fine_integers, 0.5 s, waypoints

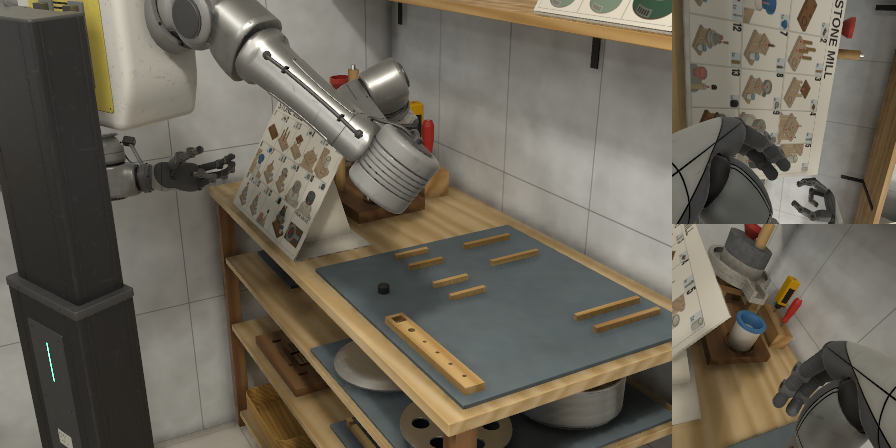R 484 -284 1023, 6 6 -100, 94 33 8, 39, tips 14 23 134, 25 78 136, 7 79 135, -11 44 71. L 296 60 1030, 20 -85 49, -85 10 52, 73, tips 11 -6 134, 26 -95 135, 7 -96 136, -11 -44 71. Base. Camera -758 -1212 1520, 70 61 -37, 65 -76 -3
48389,-28419,102303,17995,25481,1282,3931,1403,2306,13428,2549,7817,13583,692,7898,13524,-1071,4364,7093,29610,5994,102988,10468,-3768,10449,7308,1133,-637,13403,2589,-9537,13520,656,-9592,13559,-1094,-4359,7101,0,0,0

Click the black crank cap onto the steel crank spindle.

35839,-35695,89125,14580,27801,159,3921,1374,2323,13425,2547,7814,13585,691,7901,13520,-1072,4363,7102,29569,5974,102999,10461,-3754,10452,7365,1103,-651,13402,2588,-9554,13519,653,-9630,13559,-1094,-4358,7110,0,-1,-2
